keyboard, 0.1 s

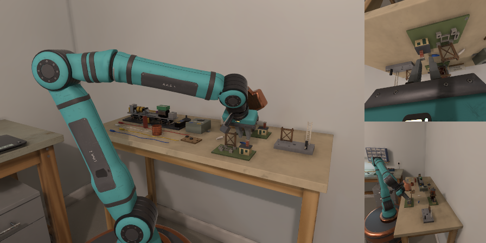R 221 309 847, 30 82 48, -85 0 53, 19. Camera 396, -1 28 96, 100 3 0

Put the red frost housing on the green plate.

> a17 r3 w13 q1
